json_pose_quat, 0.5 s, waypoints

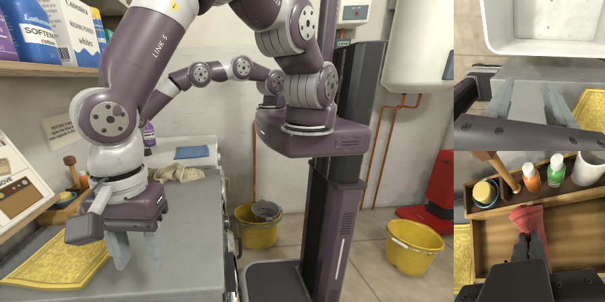R 706 -9 106, 54 13 -83, 3 -99 -14, 8. L 424 460 157, -1 0 -100, 99 -15 -1, 48. Base. Camera 289 707 416, -2 -94 -34, -100 4 -4
{"right": {"position": [0.706, -0.009, 0.106], "rotation": [0.069, -0.956, 0.006, -0.284], "gripper": 0.008}, "left": {"position": [0.424, 0.460, 0.157], "rotation": [0.002, -0.757, -0.654, 0.003], "gripper": 0.048}, "base": [0.000, 0.000, 0.000]}

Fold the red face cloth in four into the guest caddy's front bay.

{"right": {"position": [0.706, -0.069, 0.072], "rotation": [0.156, -0.947, 0.014, -0.279], "gripper": 0.005}}
